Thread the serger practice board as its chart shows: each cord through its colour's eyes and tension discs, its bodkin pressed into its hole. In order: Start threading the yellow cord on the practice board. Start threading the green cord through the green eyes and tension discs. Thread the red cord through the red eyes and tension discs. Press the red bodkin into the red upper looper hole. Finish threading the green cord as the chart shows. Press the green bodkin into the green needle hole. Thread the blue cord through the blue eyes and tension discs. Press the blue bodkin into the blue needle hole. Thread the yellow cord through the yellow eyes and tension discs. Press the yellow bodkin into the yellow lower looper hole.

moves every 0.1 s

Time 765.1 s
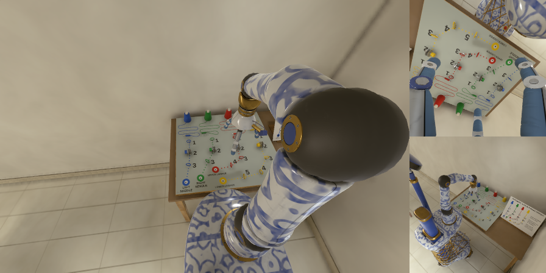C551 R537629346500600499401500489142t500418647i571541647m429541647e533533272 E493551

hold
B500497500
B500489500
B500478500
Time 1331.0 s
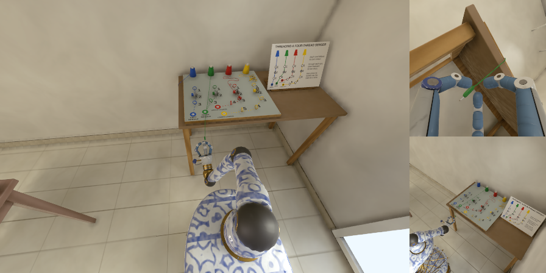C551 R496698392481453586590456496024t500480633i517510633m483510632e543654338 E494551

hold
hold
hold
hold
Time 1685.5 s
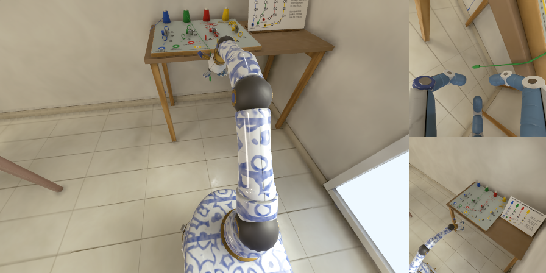C551 R512607446487574566578467553045t500469633i526515633m474515633e528558324 E494551

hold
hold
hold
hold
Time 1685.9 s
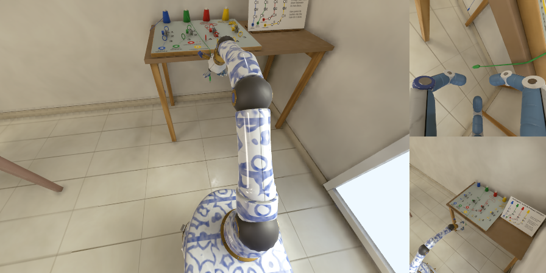C551 R512607446487574566578467553045t500469633i526515633m474515633e528558324 E494551

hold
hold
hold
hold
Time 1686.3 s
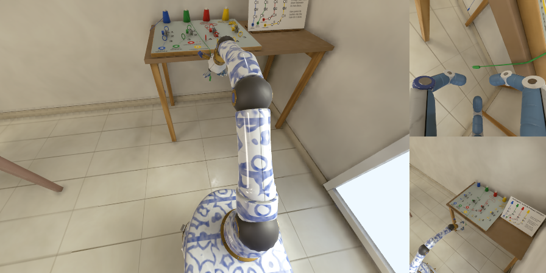C551 R512607446487574566578467553045t500469633i526515633m474515633e528558324 E494551

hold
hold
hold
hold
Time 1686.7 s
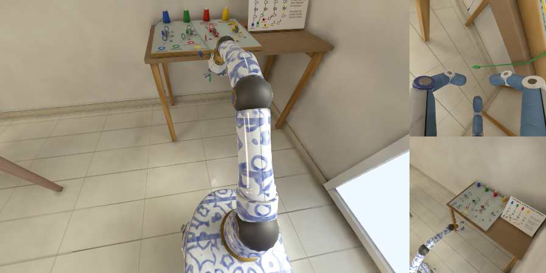C551 R512607446487574566578467553045t500469633i526515633m474515633e528558324 E494551

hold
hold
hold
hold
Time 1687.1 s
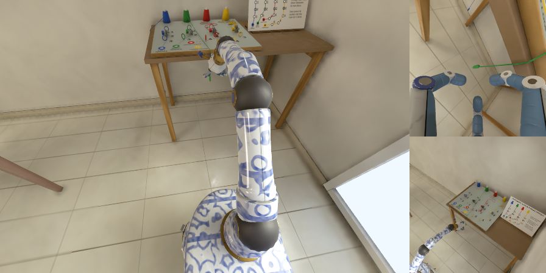C551 R512607446487574566578467553045t500469633i526515633m474515633e528558324 E494551

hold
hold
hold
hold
